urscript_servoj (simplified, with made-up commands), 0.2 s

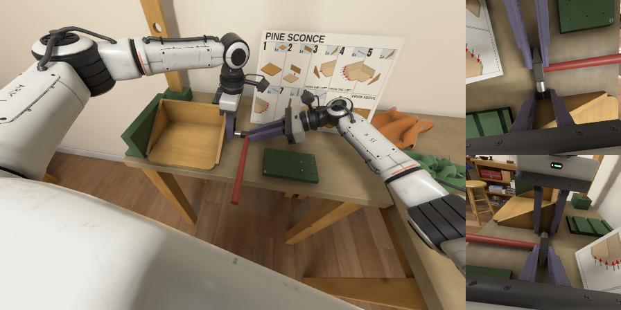R joints 62 12 -59 57 -71 68 -72, 546 95 18, -12 86 -50, 99 14 0, 20. L joints 93 31 -96 82 92 -88 -30, 532 175 18, 0 3 -100, -99 -16 0, 34. Torso joints 294. Base. Head 20 52. Camera 141 25 415, 58 21 -79, 34 -94 0
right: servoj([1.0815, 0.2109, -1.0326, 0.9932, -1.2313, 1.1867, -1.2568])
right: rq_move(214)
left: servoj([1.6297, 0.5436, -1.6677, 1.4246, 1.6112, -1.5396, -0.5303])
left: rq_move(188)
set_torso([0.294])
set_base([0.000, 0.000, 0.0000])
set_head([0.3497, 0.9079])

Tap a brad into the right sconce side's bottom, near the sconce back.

right: servoj([1.0809, 0.1980, -1.0345, 0.9864, -1.2273, 1.1858, -1.2542])
right: rq_move(255)
left: servoj([1.6290, 0.5496, -1.6674, 1.4283, 1.6099, -1.5390, -0.5328])
left: rq_move(187)
set_head([0.3478, 0.9075])
